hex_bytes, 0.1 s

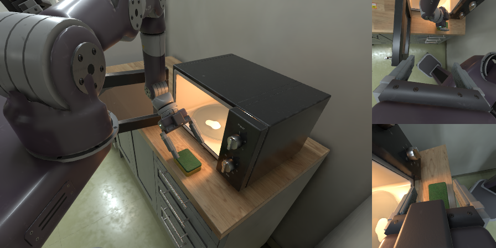R 32 458 472, 52 65 -55, -79 12 -60, 94. L -283 144 486, 43 90 0, 36 -17 -92, 94. Camera 544, 3 61 79, 100 -5 0

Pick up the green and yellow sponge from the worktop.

7B080382F78C8447D0000800800800800800800000
